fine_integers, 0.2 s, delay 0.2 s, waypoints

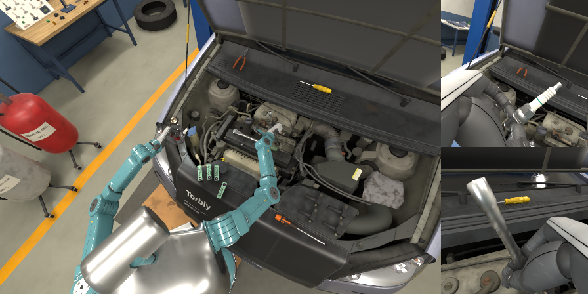R 544 -749 940, 74 -26 -62, -11 -96 26, 0, tips 11 40 125, 17 48 124, 6 45 63. L 535 -234 1168, -20 -86 -47, -96 26 -6, 2, tips 18 -34 106, 19 -57 107, 7 -45 63. Base. Camera -35 -241 2006, 46 -13 -88, -38 -92 -7
54371,-74875,94017,25941,71,11803,0,1110,4011,12504,1727,4757,12446,639,4496,6259,53528,-23365,116786,12873,-17493,8523,182,1771,-3401,10622,1869,-5703,10721,660,-4463,6318,0,0,0

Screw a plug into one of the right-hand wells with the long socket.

50392,-81887,94017,26213,-2447,12790,0,1610,5511,12104,1888,3781,12087,638,4492,6285,53422,-23282,116779,12852,-17562,8503,0,1864,-4014,10316,1960,-5183,10485,662,-4469,6315,-8,-23,5
